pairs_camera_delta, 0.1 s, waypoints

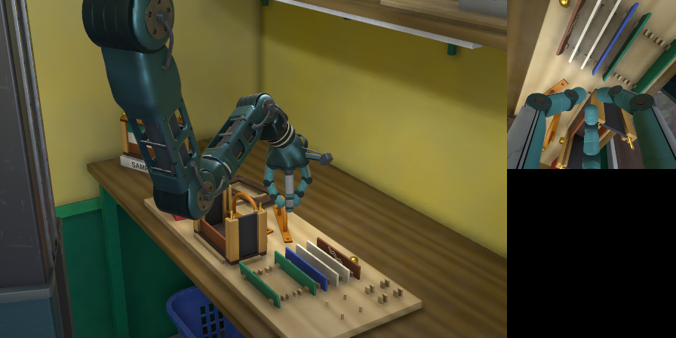R 78 74 1472, 5 91 42, -86 25 -45, 17, tips 0 -17 153, 14 8 152, -14 8 153. Base. Camera 813, -1 -92 -39

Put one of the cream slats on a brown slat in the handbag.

position x=+50 y=+75 z=-13 rotation rx=-0.9 ry=-0.7 rz=+0.5 thumb thumb_x=+0 thumb_y=-1 thumb_z=+0 index index_x=+0 index_y=+0 index_z=+0 middle middle_x=+0 middle_y=+0 middle_z=+0 | base forward=+0 left=+0 turn_left=+0.0
